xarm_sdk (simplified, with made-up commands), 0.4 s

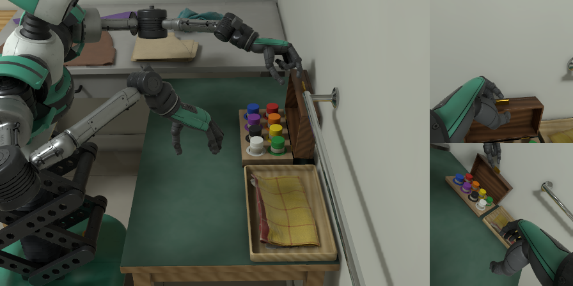R 506 -251 163, 0 0 -100, 97 25 0, 63, tips 15 8 124, 21 86 125, 4 86 125, -13 87 122, -27 89 109. L 757 2 208, 36 -60 -72, -93 -20 -30, 20, tips 15 -22 124, 16 -70 125, 6 -44 75, -10 -40 66, -21 -39 59. Base. Camera 560 -1279 898, -1 82 -58, 100 -1 -2
right.set_servo_cartesian([506.1, -251.0, 162.6, -180.0, 0.3, 104.6])
right.set_gripper_position(555)
right.move_thumb(14.6, 8.0, 124.3)
right.move_index(21.5, 85.7, 125.0)
right.move_middle(4.1, 85.8, 125.0)
right.move_ring(-12.8, 86.6, 121.5)
right.move_little(-27.1, 88.7, 109.4)
left.set_servo_cartesian([757.1, 1.7, 208.3, -157.6, -39.1, -92.4])
left.set_gripper_position(173)
left.move_thumb(15.1, -22.1, 124.3)
left.move_index(15.6, -69.7, 125.3)
left.move_middle(6.2, -43.6, 74.5)
left.move_ring(-9.9, -40.2, 66.4)
left.move_little(-21.0, -38.9, 59.5)
base.move(0.0, 0.0, 0.0)

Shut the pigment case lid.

right.set_gripper_position(557)
right.move_thumb(14.7, 8.4, 124.2)
right.move_index(21.5, 85.9, 125.0)
right.move_middle(4.1, 86.0, 125.0)
right.move_ring(-12.8, 87.1, 121.5)
right.move_little(-27.0, 88.7, 109.5)
left.set_servo_cartesian([779.7, 5.8, 206.5, -157.1, -44.0, -87.3])
left.set_gripper_position(94)
left.move_thumb(15.2, -28.8, 124.3)
left.move_index(15.7, -63.5, 125.4)
left.move_middle(6.1, -43.6, 74.1)
left.move_ring(-10.8, -40.2, 66.0)
